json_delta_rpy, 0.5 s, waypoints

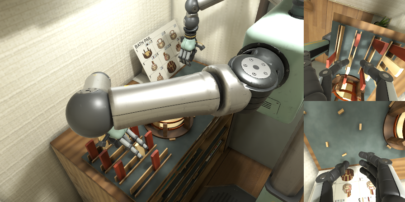R 562 -260 199, 0 0 -100, 3 100 0, 24, tips 0 -22 145, 23 20 146, 0 20 146, -23 20 146. L 431 376 185, -12 -4 -99, 96 26 -12, 26, tips 0 23 145, 23 -102 129, 0 -20 147, -23 -101 131. Base. Camera -62 683 951, 51 -52 -68, -74 -67 -5

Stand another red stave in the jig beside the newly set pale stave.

{"right": {"position": {"x": 0.2, "y": 0.3, "z": 0.0}, "thumb": {"thumb_x": 0.0, "thumb_y": -0.1, "thumb_z": 0.0}, "index": {"index_x": 0.0, "index_y": 0.1, "index_z": -0.1}, "middle": {"middle_x": 0.0, "middle_y": 0.4, "middle_z": -0.1}, "ring": {"ring_x": 0.0, "ring_y": 0.1, "ring_z": -0.1}}, "left": {"position": {"x": -7.3, "y": 46.7, "z": -16.8}, "rotation": {"roll": 0.4, "pitch": 0.3, "yaw": -12.0}, "grip": 0.21, "thumb": {"thumb_x": 0.0, "thumb_y": 0.6, "thumb_z": -0.1}, "index": {"index_x": 0.0, "index_y": 0.7, "index_z": 0.7}, "middle": {"middle_x": 0.0, "middle_y": -0.7, "middle_z": 0.0}, "ring": {"ring_x": 0.0, "ring_y": -2.4, "ring_z": -2.4}}, "base": {"forward": 0.0, "left": 0.1, "turn_left": 0.0}}
